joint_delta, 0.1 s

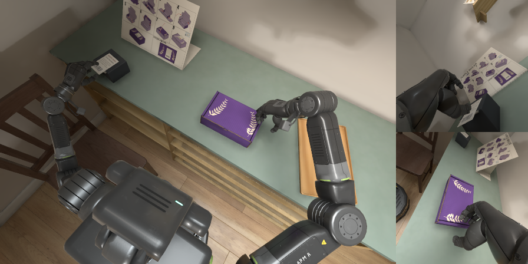R joints 107 31 -77 72 103 -86 -28, 581 -131 967, -6 -20 -98, 30 93 -21, 43, tips 15 17 125, 21 76 126, 4 75 125, -12 76 122, -27 78 110. L joints -1 35 59 107 87 -45 -46, 430 600 940, 84 14 -53, -54 5 -84, 26, tips 15 -18 125, 15 -75 125, 6 -44 75, -10 -40 66, -21 -39 60. Torso joints 174. Base. Camera 158 -49 1602, 37 17 -91, 53 -85 5

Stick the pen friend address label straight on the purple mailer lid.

R502500501500500499501499t500500500i500499499m500500500r500500500l500500500 L534468558407627450313501t500500500i500500500m500500500r500500500l500500500 T499 B500500500
